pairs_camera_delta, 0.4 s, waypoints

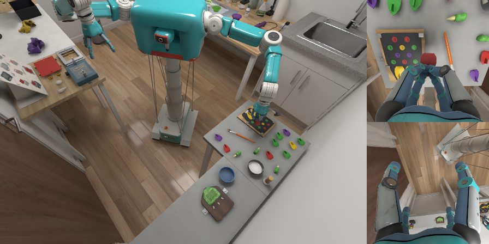R -408 -363 866, -1 55 83, 97 21 -13, 126, tips 0 -73 123, 72 0 123, 0 72 123, -72 0 123. L 425 -20 1024, 6 64 77, -8 77 -63, 0, tips 0 6 122, 6 0 123, 0 -8 124, -9 0 123. Base. Camera 965, 1 -55 -83

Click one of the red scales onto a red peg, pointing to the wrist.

R: position x=+0 y=+1 z=+0 | L: position x=+0 y=+1 z=+0 rotation rx=+0.1 ry=+0.0 rz=+0.0 grip=+1 thumb thumb_x=+0 thumb_y=-13 thumb_z=-8 index index_x=-19 index_y=+0 index_z=-13 middle middle_x=+0 middle_y=+22 middle_z=-15 ring ring_x=+20 ring_y=+0 ring_z=-13 | base forward=-62 left=-1 turn_left=+0.7
